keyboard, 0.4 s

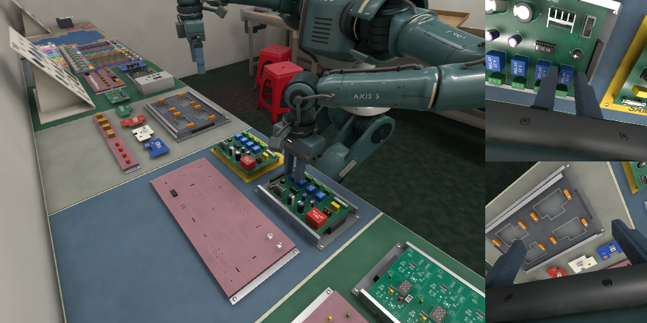R -144 249 781, 0 100 0, 29 0 -96, 110. L 107 414 457, 0 100 1, -60 0 80, 22. Base. Camera 454, -2 63 77, 100 4 0

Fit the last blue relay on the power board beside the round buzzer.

L> d9 r28 s2 q2 z7
